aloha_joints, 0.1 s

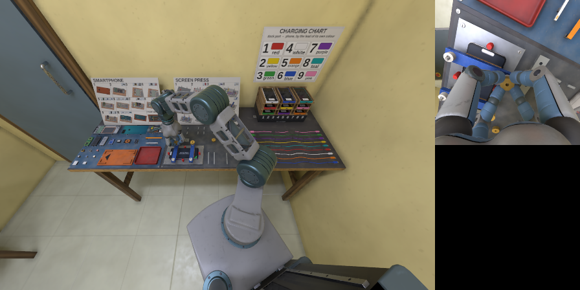R joints 43 -72 42 78 0 61 75, 593 108 64, 0 0 -100, 69 -73 0, 18, tips 0 -19 156, 18 0 157, 0 18 157, -19 0 157. Torso joints 534. Base. Head -27 52. Camera 8 130 716, 55 -28 -79, -45 -89 0
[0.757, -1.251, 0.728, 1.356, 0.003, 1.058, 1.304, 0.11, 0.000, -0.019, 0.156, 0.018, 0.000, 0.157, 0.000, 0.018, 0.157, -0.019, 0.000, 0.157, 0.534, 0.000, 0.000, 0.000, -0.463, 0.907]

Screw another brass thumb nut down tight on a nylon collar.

[0.748, -1.240, 0.718, 1.370, 0.003, 1.054, 1.485, 0.02, 0.000, -0.003, 0.147, -0.007, 0.000, 0.141, 0.000, -0.008, 0.141, 0.005, 0.000, 0.143, 0.534, 0.000, 0.000, 0.000, -0.463, 0.907]
